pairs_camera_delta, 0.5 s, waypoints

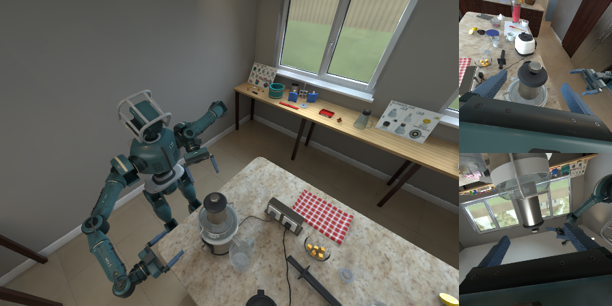R -239 376 800, 68 -52 52, -73 -45 51, 110. L -112 100 867, 42 87 -26, -89 34 -31, 110. Base. Camera 1161, -3 -72 -69

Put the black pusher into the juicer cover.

R: position x=+0 y=+0 z=+0 | L: position x=-7 y=-14 z=+4 rotation rx=+0.2 ry=-0.1 rz=+0.1 | base forward=+0 left=+0 turn_left=+0.0
